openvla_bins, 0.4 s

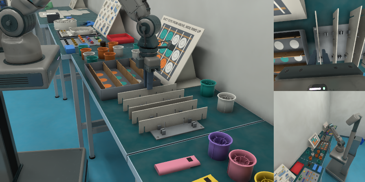R 44 -23 1016, 1 91 42, 36 39 -85, 18. Base. Camera 1236, -1 -90 -43

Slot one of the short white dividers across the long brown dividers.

129 141 134 128 128 128 42 128 128 128
